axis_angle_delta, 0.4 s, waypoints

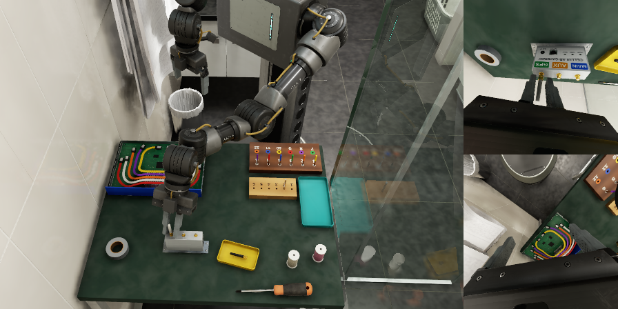R 456 13 236, 0 0 -100, 0 100 0, 110. L 819 280 92, 50 21 -84, -39 92 0, 20. Camera 1111 763 1077, -47 -42 -77, -66 75 0

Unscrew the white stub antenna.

right position: 0.0 0.0 0.0
left position: 0.0 -0.1 -0.1; rotation: 0.00 -0.01 -1.00 34.5
